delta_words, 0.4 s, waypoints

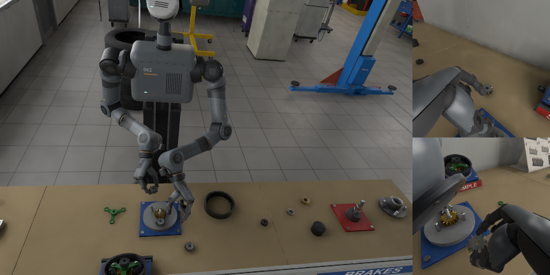R -120 978 840, 50 81 -31, -62 9 -78, 19, tips 16 21 123, 26 69 125, 6 45 64, -13 42 56. L 1 938 679, -29 82 -50, -92 -9 39, 28, tips 16 -16 123, 26 -77 125, 6 -44 75, -13 -40 67. Base. Camera 1034, 8 62 78, 99 -13 0

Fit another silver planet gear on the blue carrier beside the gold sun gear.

R right 8 up 24 near 73 tipaway 0 close 15t503515497i499485496m500500500r500501500 L right 85 down 15 near 25 tipnear 3 cw 6 tipleft 1 close 1t500500500i500500500m500500500r500500500 B500500500
